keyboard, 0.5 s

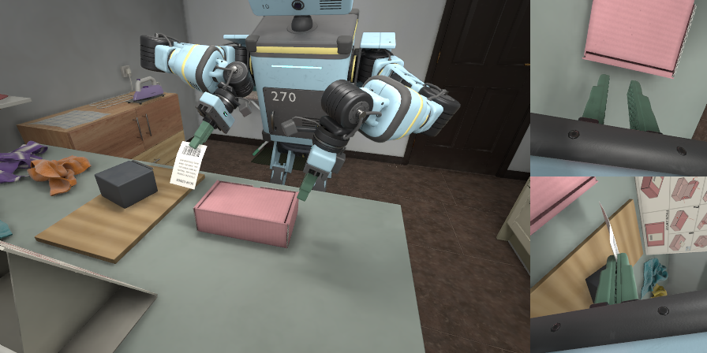R -179 266 638, -52 66 -54, -26 -73 -64, 0. L 86 325 508, -30 95 8, 27 0 96, 23. Base. Camera 1305, 0 49 87, 100 1 0

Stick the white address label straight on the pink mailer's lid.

R> d96 f9 s47 i1 q6 l1
